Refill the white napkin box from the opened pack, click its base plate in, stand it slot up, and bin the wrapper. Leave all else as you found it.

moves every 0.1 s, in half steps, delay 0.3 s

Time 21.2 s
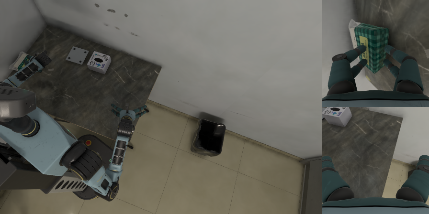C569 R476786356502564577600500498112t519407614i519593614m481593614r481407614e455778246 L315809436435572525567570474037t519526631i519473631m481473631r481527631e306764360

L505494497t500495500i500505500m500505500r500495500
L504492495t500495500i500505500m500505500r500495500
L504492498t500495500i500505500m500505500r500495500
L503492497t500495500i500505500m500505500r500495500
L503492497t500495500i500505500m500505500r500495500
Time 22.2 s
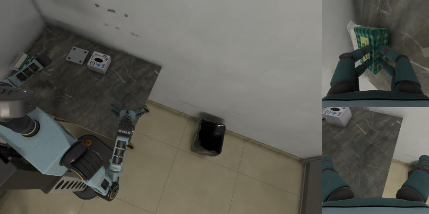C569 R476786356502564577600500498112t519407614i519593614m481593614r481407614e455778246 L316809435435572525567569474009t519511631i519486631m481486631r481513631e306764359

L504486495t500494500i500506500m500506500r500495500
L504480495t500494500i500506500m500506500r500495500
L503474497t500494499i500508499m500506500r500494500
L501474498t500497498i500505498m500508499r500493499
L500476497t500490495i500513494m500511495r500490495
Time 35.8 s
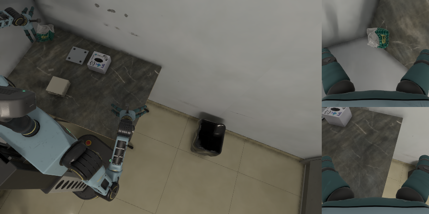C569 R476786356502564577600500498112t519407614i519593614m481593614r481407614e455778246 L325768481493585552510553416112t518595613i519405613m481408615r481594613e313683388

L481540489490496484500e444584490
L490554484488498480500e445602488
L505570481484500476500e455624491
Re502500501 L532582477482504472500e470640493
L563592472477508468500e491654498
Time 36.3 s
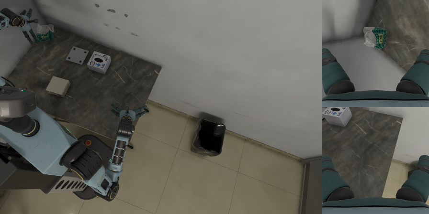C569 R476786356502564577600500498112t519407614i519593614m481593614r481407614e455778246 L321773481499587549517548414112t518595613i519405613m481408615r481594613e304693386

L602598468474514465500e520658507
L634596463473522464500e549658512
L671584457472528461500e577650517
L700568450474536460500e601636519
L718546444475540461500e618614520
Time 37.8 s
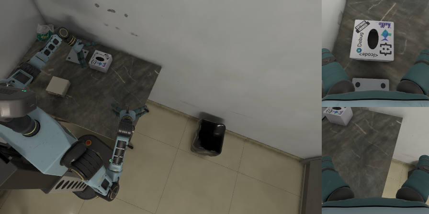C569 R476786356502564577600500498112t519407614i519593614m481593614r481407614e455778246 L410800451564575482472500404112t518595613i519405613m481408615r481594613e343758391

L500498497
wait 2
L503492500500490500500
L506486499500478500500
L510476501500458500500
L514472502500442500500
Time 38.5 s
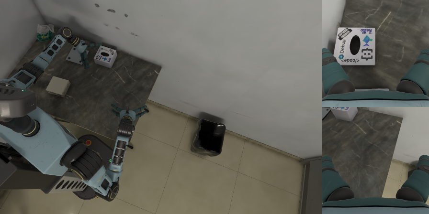C569 R476786356502564577600500498112t519407614i519593614m481593614r481407614e455778246 L414799449565573479469500405112t518595613i519405613m481408615r481594613e346758391

L519474503501432498500
L522482502501428498500
L522492502501426498500
L522496502501426498500
L523496504501426498500
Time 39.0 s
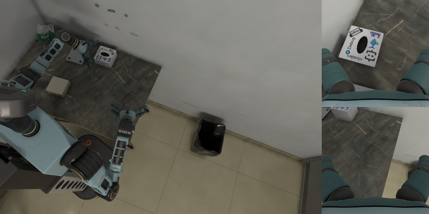C569 R476786356502564577600500498112t519407614i519593614m481593614r481407614e455778246 L417795451568574500500500400112t518595613i519405613m481408615r481594613e340764385

L523496504500426497500
L523498504501424498500
L523502504501424498500
L525508505500424500500
L526518503500426500500
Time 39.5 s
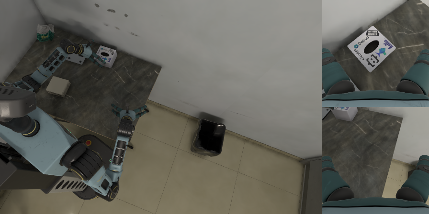C569 R476786356502564577600500498112t519407614i519593614m481593614r481407614e455778246 L421794452558573536553500415112t518595613i519405613m481408615r481594613e341771376

L523522504502436501500
L517524501502448501500
L510516501502468501500
hold
L498504499500494500500
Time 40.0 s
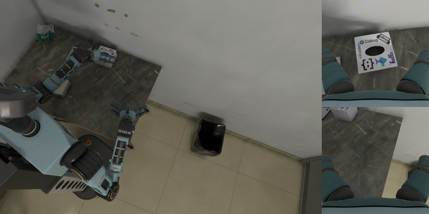C569 R476786356502564577600500498112t519407614i519593614m481593614r481407614e455778246 L426796455531573561590499455112t518595613i519405613m481408615r481594613e356775369

L498502499
L498500499
hold
hold
L498516496t500489507i500511507m500511507r500490507
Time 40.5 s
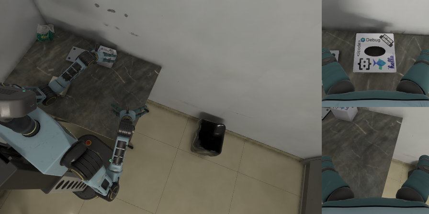C569 R476786356502564577600500498112t519407614i519593614m481593614r481407614e455778246 L427799455521573565595500469112t518595613i519405613m481408615r481594613e361775368

L498536493500498503500t500486509i500514509m500513509r500487509
L496558492i500512507m500513508r500487508
L496566492t500488508i500511506m500511507r500488507
L495556496t500488508i500511507m500509505r500489507
L497538497t500487508i500511507m500507504r500488507
L497520497t500487505i500512507m500500499r500501499
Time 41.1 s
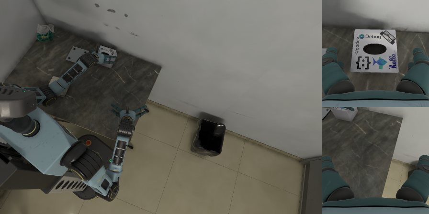C569 R476786356502564577600500498112t519407614i519593614m481593614r481407614e455778246 L427804454520573565595501470112t518582621i519417621m481419622r481584620e361776366

Lt500499500i500512505
Lt500498501i500502501m500505503r500496502
Lt500494503i500508503m500511506r500489506
Lt500488505i500512504m500516507r500482508
R497500500502500501500 L498502499t500487505i500514505
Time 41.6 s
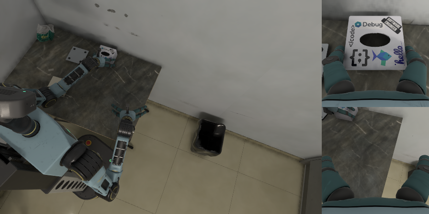C569 R476786356502564577600500498112t519407614i519593614m481593614r481407614e455778246 L427811454520573565595501470112t519570628i519428628m481424625r481577624e361777365

R485502508504498511500 L497484500t499488504i500514505r500488505
R469504516508496522500 L497460497500500497500t499489504r500489504
R449502527511494537500 L499430479493502486500i500514505e487504497
R433502530515494551500 L501412452486504473500e479510485
R428498531514494561500 L503412422479508456500e470518464
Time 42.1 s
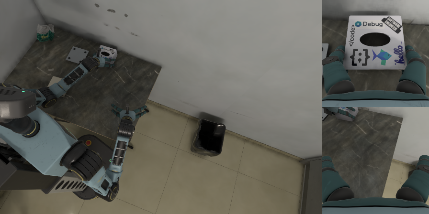C569 R476786356501564577600502498112t519407614i519593614m481593614r481407614e455778246 L427811453520573565595501470112t519569629i519429628m481427627r481571628e361777365

R430496531514494564500 L504424402472510446500e468522445
R437490528513496566500 L506434390470512439500e467524431
R443490528512500564500 L505438387467512436500e470520423
R451486524510502566500 L507444386466512435500i500515505r500491503e471518416
R458486522508502566500 L506452383466514435500
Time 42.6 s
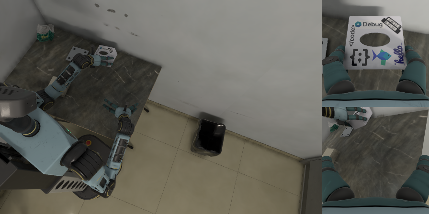C569 R464786363478554581594533503112t519407614i519593614m481593614r481407614e449780250 L427797445535574558593481468112t519569629i519429628m481427627r481571628e356779359

R466486522505504566500 L508468381467514433500
R475486521503506565500 L508480381465514432500
R482486522500508565500 L508486381465512432500
R489488519499508564500 L508490381465512432500
R495492519496510564500 L508490381465512432500
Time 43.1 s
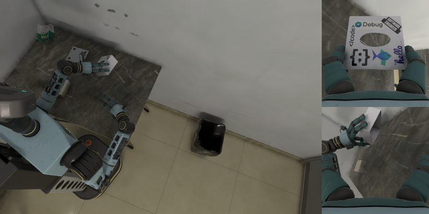C569 R451783369456528585563577507112t519407614i519593614m481593614r481407614e441782255 L430784417575557534566430472112t519569629i519429628m481427627r481571627e349783340

R499496517494510563500 L508492384466512435500
R503498515495510553500 L507492401469510443500
R504500511495508540500 L504494423477508455500e483476449
R505500507498506524500 L503496453486506473500t499489504r501492503e486486476
L499500479493504486500e491494492
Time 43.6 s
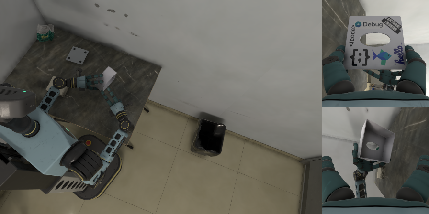C569 R449781374453507588519598502112t519407614i519593614m481593614r481407614e434782261 L433781391597519516521403490112t519569629i519430628m481427627r481571627e342779316

Le497500500
hold
hold
R490498515t500507505i500493505m500493505r500507505
R479498535t500513509i500487509m500487509r500513509
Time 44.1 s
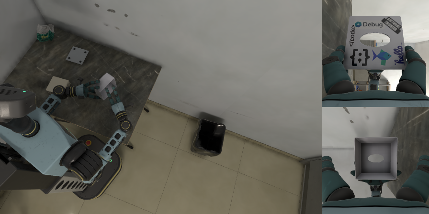C569 R450780376456500590500600500112t519407614i519593614m481593614r481407614e431782263 L433780381599501511501400500112t519569629i519430628m481427627r481571627e340776309

R470498555t500513508i500487508m500487508r500513508 Lt499488504i501515505m501513505r501493503
R466498563498500499500t500512507i500488507m500488507r500512507 L500498500
R471498554t500509506i500490506m500490506r500510506
R479498537t500512508i500487508m500487508r500513508
R489498519500500500500t500512506i500488507m500501500r500512507
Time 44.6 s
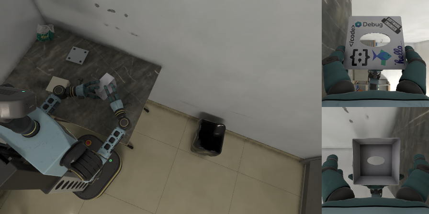C569 R447780381456499590500600501112t519418622i519583621m481583621r481417621e431782267 L433780381599500511500400500112t519569629i519430628m481427627r481571627e340776309

Ri500488505m500500499r500499499
Rt500506502i500499501
Rt500501501i500496502m500491505r500507504 Li501516506m501511505r501495503
Rt500505502i500490504m500485507r500516507
Rt500510503i500482506m500480509r500522509
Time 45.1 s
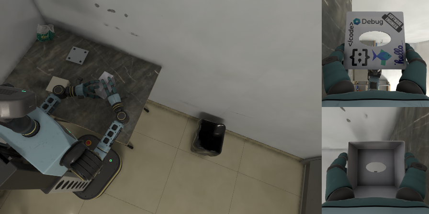C569 R444780388455500589500600500112t519434631i519570629m481580623r481424626e431782272 L433780381599500511500400500112t519569629i519429628m481428627r481570628e340776309

Rt500511504i500481506m500480509r500522509
Rr500520508
hold
Lt499490504i501513505m501508503r500495502
L502498494t500497501i500504502m500503501r500498501
L497498495t500501499i500499499m500499499r500501499
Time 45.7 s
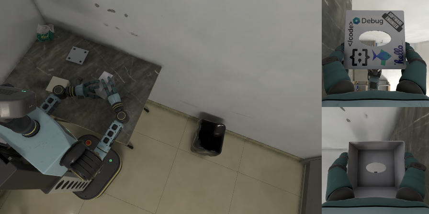C569 R444780389455500589500600500112t519435632i519569630m481577624r481426626e431782272 L433780381599501512501400500112t519569629i519429628m481428627r481571628e340776309

L478498492t500503498i500497498m500497498r500504498
L451498490t500505497i500496497m500495497r500505497
L410498490506502502500t500521488i500481488m500482489r500518489
R500500497500500497500 L381496492513508503500t500522486i500480487m500481488r500521487
R500504497493500489500 L381492505529516509500m500485489r500517488
R498510499485500480500 L395488520544526513500
R496518502474500465500 L410490530554532516500
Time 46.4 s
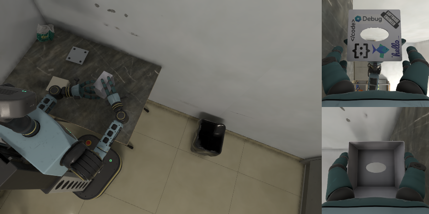C569 R443780389455500589500600500112t519435632i519569630m481577624r481426627e431782273 L425780380599501511501400499112t519578625i519422624m481421623r481577625e335774307

R496524502465500455500 L418494533558536517500
R496528502461500447500 L422502534560536519500
R497528500459502446500 L423508533560536519500
R497530500458502444500 L423512533560536519500
R496530502458502444500 L425514531560536519500
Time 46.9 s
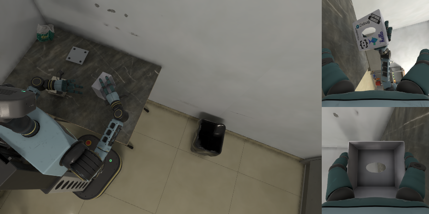C569 R442784389457520588518597487112t519435632i519569630m481577624r481427627e434782272 L403779384599510495508405468112t519594613i519406613m481409615r481595613e320772315

R496530502458500444500 L425512531560536519500
R497528503459500443500 L425514531560536519500
R496528502459500443500e521490553 L425514531560534519500
R496530502459500443500e540488559 L424514528560534519500
R494530501458500444500e543484564 L424516528560534519500
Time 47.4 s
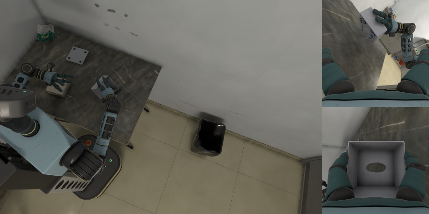C569 R441792390475561575555573459112t519435632i519569630m481577624r481427627e438782278 L386782390593530477505430429112t519594613i519406613m481409615r481595613e310771331

R494532501458500444500e549478572 L424520528559536520500
R493536502461500447500t500509502r500520507e551470576 L426530530559536520500
R496540502464500452500e546466572 L427536528559534520500
R500540500476502467500e529474550 L438536521550528518500
R501538498 L452528514538522514500
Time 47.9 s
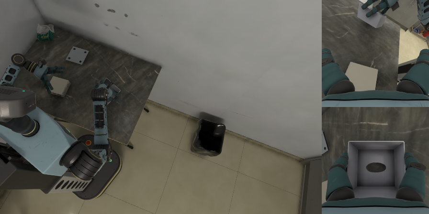C569 R441799390507586551577528443112t519435632i519569630m481577624r481427627e445779291 L369786397580553474490468406112t519594613i519406613m481409615r481595613e304766339

R501530496 L472516508524514509500
R501524496
hold
hold
R503510500
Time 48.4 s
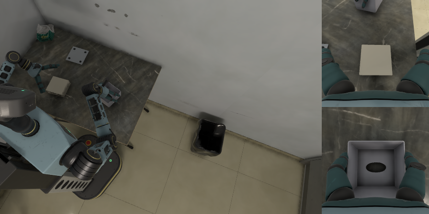C569 R441808391528589536580499440112t519435631i519569630m481577624r481427627e451775300 L356793402569570480473499404112t519594613i519406613m481409615r481595613e300763339

hold
L501500498
hold
hold
hold
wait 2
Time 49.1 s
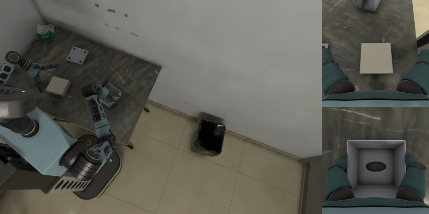C569 R440808390529588537580499440112t519435631i519569629m481577624r481427627e451775300 L356794402568571480472500404112t519594613i519406613m481409615r481595613e300762339

L504500501
hold
hold
Rt499509503i501481506r501518507
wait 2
R503506500t499504502i500490504m500491505r500509504
R503500500t500501500i500501500m500501500r500501500
R501480498t500498500i500502499m500502499r500498499
R504456495499496504500t500496498i500504497m500503497r500496497
R518434481501486514500t500484491i500510493m500511493r500488493 L501498498
R543432461506474524500t500478486i500518488m500515489r500481488
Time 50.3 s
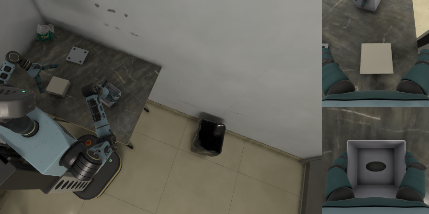C569 R441808390529588537580499440112t519434631i519570629m481579624r481426626e451775300 L356794402568571480472500404112t519594613i519406613m481409615r481595613e300763340

R575454435517462527500m500512492r500487492e575522406
R599478416528456523500m500504497r500495496e591522360
R612484400535456508500m500499501e596508328
R614474394540458492500r500501500
R607460394543460476500i500501499
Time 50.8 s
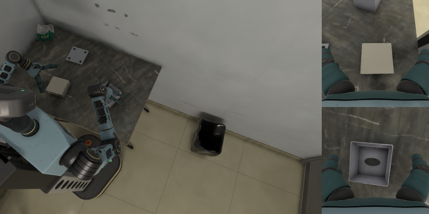C569 R446798385513590543586511451112t519414619i519585620m481590616r481411617e457777293 L356794403568571480472500404112t519594613i519406613m481409615r481595613e300763340

R593452398542462465500
R568456416536468463500
R544466438527474468500
R521480465516484477500
hold
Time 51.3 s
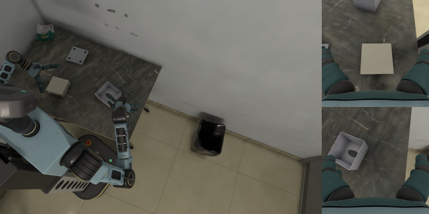C569 R470792364500573568598514484112t519413618i519588618m481589617r481413618e476773254 L356794403568571480472500404112t519594613i519406613m481409615r481595613e300763340

hold
R501500498
hold
hold
hold
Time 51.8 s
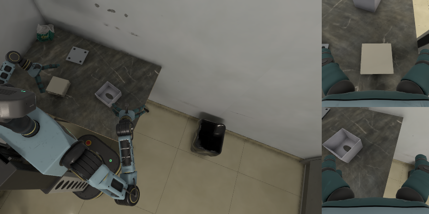C569 R475787357503564577600499497112t519413618i519587618m481589617r481413618e480765240 L356794403568571480472500404112t519594613i519406613m481409615r481595613e300763340

L512518492500498500500t500493505i500507505m500507504r500493505
L521538487500496500500t500487509i500513509m500513509r500486509
L525558482500496500500t500487508i500513508m500513508
L521564484t500488508i500513508m500512508r500489506
L513556490t500489507i500511507m500509506r500490507
L507538495t500487508i500512507m500514507r500489507
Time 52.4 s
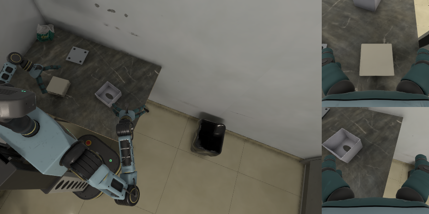C569 R475787357503564577600499497112t519413618i519587618m481589617r481413618e480765240 L357795402568571481472500404112t519590616i519409616m481412618r481592616e301763339

L501520498t500487506i500512507m500514505r500487508
Lt500487504i500512505m500513504r500486506
Lt500489501i500511503m500510501r500487503
Lt500487500i500510501m500514500r500488501
Lt500488500i500513500m500513500r500488500
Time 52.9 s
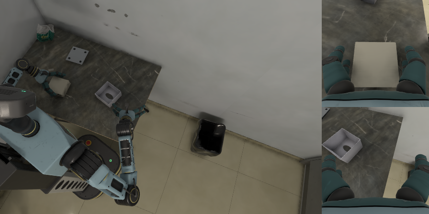C569 R476787357503564577600499497112t519413618i519587618m481589617r481413618e480765240 L361807400568571481474500403112t519571629i519427627m481430629r481574627e303765337

Lt500489500i500512500m500512500r500488500
Lt500494500i500512500m500507500r500487500
L498496499t500496500i500505500m500502501r500499501
L498474499t500499500m500504501r500496501
L505446497t500495500i500506501m500512502r500490502
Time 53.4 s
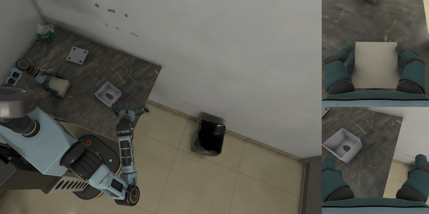C569 R476787357503564577600499497112t519413618i519587618m481589617r481413618e480765240 L361807400568571482474500403087t519550631i519446631m481446630r481558630e303765337

L531414494500504500500t500499500i500503500m500508501r500493501
L563400490500508500500t500499500i500501500m500503501r500497501
L602418483498514499500t500495500i500507500m500510501r500490501
L629450480498518499500t500499500i500501500m500503501r500497501
L646478478500522497500t500495500i500508500m500511501r500489502e540522583
